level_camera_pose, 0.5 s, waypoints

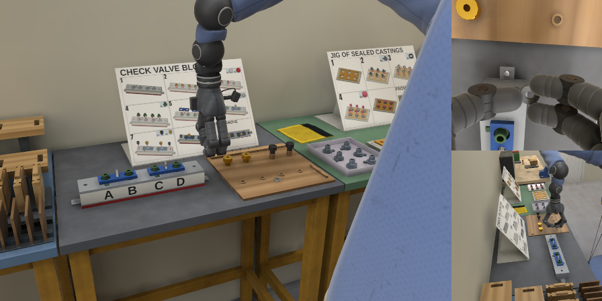R -39 424 981, 1 100 0, 38 0 -92, 5, tips 0 -15 159, 15 12 161, -15 12 161. Camera 520, 0 39 92, 100 0 0
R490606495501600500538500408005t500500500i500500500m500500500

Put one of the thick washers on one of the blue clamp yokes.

R443606483500600500538500408000t500503498i500497498m500498499
